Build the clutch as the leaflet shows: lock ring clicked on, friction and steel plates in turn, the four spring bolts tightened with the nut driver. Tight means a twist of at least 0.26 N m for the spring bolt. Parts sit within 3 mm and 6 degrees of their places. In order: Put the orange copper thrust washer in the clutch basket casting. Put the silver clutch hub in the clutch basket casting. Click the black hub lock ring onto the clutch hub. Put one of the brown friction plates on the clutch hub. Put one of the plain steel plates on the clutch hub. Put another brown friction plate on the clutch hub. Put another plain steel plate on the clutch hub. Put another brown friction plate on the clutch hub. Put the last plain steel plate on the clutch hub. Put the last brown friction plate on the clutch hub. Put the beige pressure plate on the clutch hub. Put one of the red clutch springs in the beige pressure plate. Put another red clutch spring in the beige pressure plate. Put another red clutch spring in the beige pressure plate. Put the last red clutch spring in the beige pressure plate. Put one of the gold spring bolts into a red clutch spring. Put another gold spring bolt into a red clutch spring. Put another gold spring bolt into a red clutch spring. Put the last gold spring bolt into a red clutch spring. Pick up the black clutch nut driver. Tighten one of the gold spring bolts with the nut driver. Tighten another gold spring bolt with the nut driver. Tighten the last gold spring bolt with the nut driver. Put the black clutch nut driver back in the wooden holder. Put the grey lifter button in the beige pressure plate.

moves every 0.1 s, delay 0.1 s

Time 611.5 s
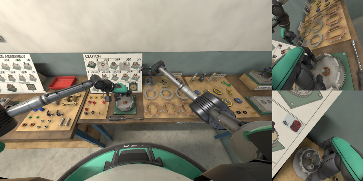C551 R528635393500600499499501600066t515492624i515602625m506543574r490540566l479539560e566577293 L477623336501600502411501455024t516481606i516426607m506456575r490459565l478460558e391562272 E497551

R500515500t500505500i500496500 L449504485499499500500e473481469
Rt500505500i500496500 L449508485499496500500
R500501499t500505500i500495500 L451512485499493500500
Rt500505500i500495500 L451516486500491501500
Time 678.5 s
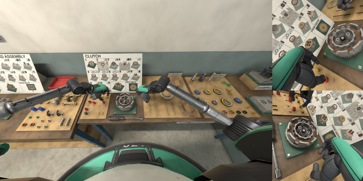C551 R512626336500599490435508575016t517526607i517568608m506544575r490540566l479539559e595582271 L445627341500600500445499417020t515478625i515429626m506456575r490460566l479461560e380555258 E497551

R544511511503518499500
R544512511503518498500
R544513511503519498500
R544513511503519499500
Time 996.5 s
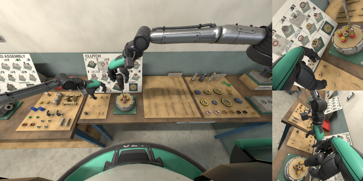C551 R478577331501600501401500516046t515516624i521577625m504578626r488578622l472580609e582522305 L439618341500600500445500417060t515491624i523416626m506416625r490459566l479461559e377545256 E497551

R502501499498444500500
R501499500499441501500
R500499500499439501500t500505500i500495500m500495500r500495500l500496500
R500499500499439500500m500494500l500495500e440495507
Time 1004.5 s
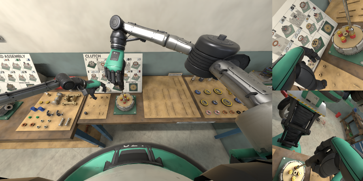C551 R479578331500600500475500403024t515529624i522568625m504567625r488565622l473566609e550534311 L439618341500600499445500417060t515491624i523416626m506416625r490459566l479461559e377545256 E497551

R501501499501549500500i499486496
R502501499501559500500t503523492i499484496m500492498r500498500l500498500e560505493
R501501499500560500500t504527490i499482495m500491497
R499501500500557501500t504530488i499480494m500490497e548489488
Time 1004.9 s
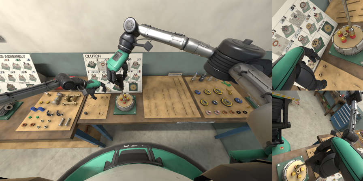C551 R479578331501600501419501441023t514529624i521567625m504567625r488563622l472564609e566536309 L439618341500600500445500417060t515491624i523416626m506416625r490459566l479461559e376545256 E497551

R498501500500555501500t504529489i499482494
R498501500500551500500t504526491i498484495m501492498
R499501500501547500500t504522493i498486496
R499502500501546500500t504519494i499488497m500493498e506485497 Le500500500
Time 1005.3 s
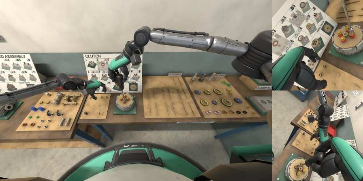C551 R478577331501600499401501514023t514529624i521567625m504567625r488562622l472563609e582530305 L439619341500600499445500417060t515491624i523416626m506416625r490459566l479461559e377545257 E497551

R499502500501546500500t503516495i499489497m500494498
R499501501501546500500t503514496i499490497m500495498
R499502501501550499500t502511497i499491498
R499501501501556499500t502512497m501496499
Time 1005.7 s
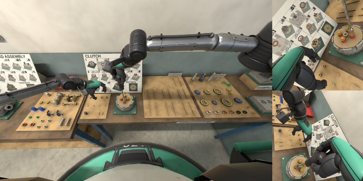C551 R478578331499600499439500579024t515528624i521567625m504566625r488562622l472563609e579524306 L439618341500600500445500417060t515491624i523416626m506416625r490459566l479461559e376545257 E497551

R499501501501559499500t502516495i500489497m501495498e453493512
R499501502501561499500t503520494i500487496
R500501502501561498500m500494498e443499507
R500500500500561498500t503522493i499487496e441483500
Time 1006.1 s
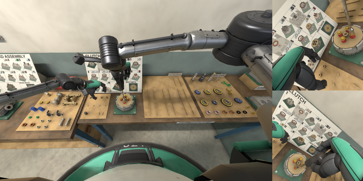C551 R478578331498600500511501599024t515528624i522566625m504566625r488562622l472563609e564522310 L439618341500600499445500417060t515491624i523416626m506416625r490459566l479461559e377545257 E497551

R500500500500561498500t503523493i498486496m500493498e443471493
R501499501501561498500t503523492
R501499501501560498500e456504493
R501500500500560499500t503520493i499486496e462501491
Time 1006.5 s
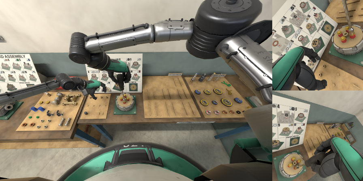C551 R478578332499600500589500545023t515529624i521567625m504567625r488562622l472563609e538518308 L439619341500600499445500417060t515491624i523416626m506416625r490459566l479461559e377545257 E497551

R501499500500547500500t503518495i500487497m500494498e472493491
R500499499500524500500t503516496i500488497
R500499499
Rt502512497i499492497m501496498
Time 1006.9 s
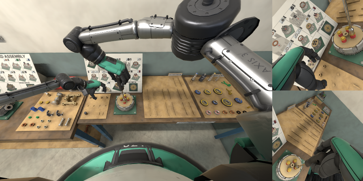C551 R478578331500600500600500503024t515528624i521567626m504567625r488562622l472563609e531516305 L439619341500600499445500417060t515491624i523416626m506416625r490459566l479461559e377545256 E497551

Rt501507498i499494498m501497499
Rt501506499i499495499
Rt501508498i499493498
R501500500t502512497i499491498m500496499
R501500500t502513497
Rt502514497i500490498m500495499r500499500l500499500
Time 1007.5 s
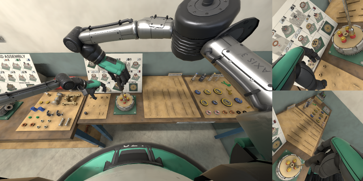C551 R478578332500600500600500503025t515527624i521567625m504566625r488562622l472563609e531516305 L439619341500600499445500417060t515491624i523416626m506416625r490459566l479461559e377545256 E497551

R500500500m500495498
Rt502513497
Rt501509498i499493499m500496499
Rt500503499i500498499m500499500
Rt500499500i500501500m500501500r500501500l500501500
Rt500499500i500502500m500502500r500502500l500502500
Rt500499500i500502500m500502500r500503500l500503500
Rt500498500i500503500m500503500r500504500l500504500
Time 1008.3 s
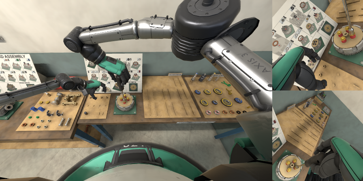C551 R478578332500600500600500503028t515526624i521568626m504568625r488562622l472564609e531516305 L439619341500600499445500417060t515491624i523416626m506416625r490459566l479461559e377545257 E497551

Rt500495500i500504500m500504500r500506500l500506500
Rt500496500i500503500r500509500l500509500
Rr500507500
hold
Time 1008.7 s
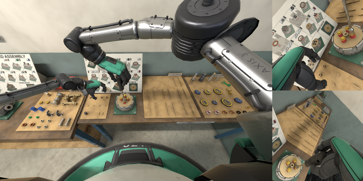C551 R478578332500600500600500503035t515522624i521572626m504571625r488568622l472570610e531516305 L439619341500600499445500417060t515491624i523416626m506416625r490459566l479461559e377545256 E497551

R500500500500496500500t500498500i500501500m500502500r500503500l500503500
R500500500500475500500t500495500i500505500m500505500r500506500l500506500e512504505
R500500501499453500500r500505500e526507509
R500500500499443500500
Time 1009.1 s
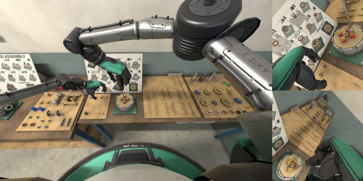C551 R478578332500600500598500518039t515520624i521574626m504574625r488574622l472576610e533516306 L439619341500600499445500417060t515491624i523416626m506416625r490459566l479461559e377545256 E497551

R500500500500441500500
R500500499500440501500
R500500499499440501500
R500500499499440500500
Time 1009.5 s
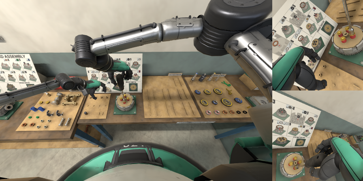C551 R477578332500600500540500592045t515517624i521577626m504577626r488578622l472580609e554514309 L439618341500600500445500417060t515491624i523416626m506416625r490459566l479461559e377545257 E497551

R500500499500440500500e554500495
R501500498499440501500
R501500498499441501500e550505489
R501501499499447501500
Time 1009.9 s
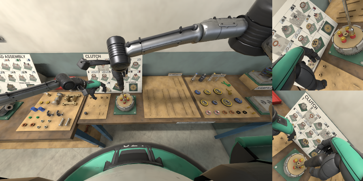C551 R477578331501600500465501593046t515517624i521577626m504577626r488578622l472580609e571515307 L439619341500600500445500417060t515491624i523416626m506416625r490459566l479461559e377545257 E497551

R501500500499453502500
R501499501498457502500
R501499501498458501500
R500500501499457501500
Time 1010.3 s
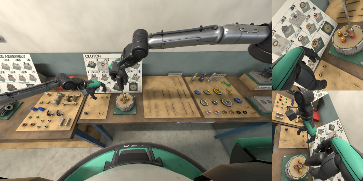C551 R478578331501600501411500546046t515517624i521577626m504577626r488578622l472580609e582519304 L439618341500600500445500417060t515491624i523416626m506416625r490459566l479461559e376545257 E497551

R500500500499455501500e490542507
R501500500498450500500
R503501500498446500500
R502499500499442501500
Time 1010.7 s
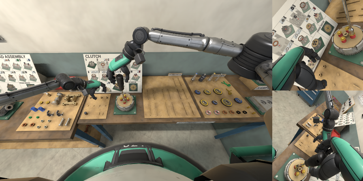C551 R479578331501600501404501472046t515517624i521577626m504577626r488578622l472580609e575535308 L439619341500600500445500417060t515491624i523416626m506416625r490459566l479461559e376545257 E497551

R501499500499440501500t500505500i500495500m500496500r500496500l500497500
R500499500499440500500t500508499i499496499m500498499r500495500l500495500
R500499500499447499500t500502500i500498500m500499500r500497500l500498500e443493504
R499498500499469499500t500504500i500495500m500495500r500496500l500497500
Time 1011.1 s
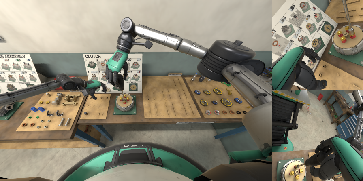C551 R479579331499600500459500409037t515522624i521573625m504574625r488574622l472576609e553536310 L439619341500600499445500417060t515491624i523416626m506416625r490459566l479461559e377545256 E497551

R500499500500489499500m500492500r500494500l500496500
Rt500504500i500494500m500495500
Rt500504500i500494500m500495500r500494500l500496500
Rt500504500m500496500l500495500
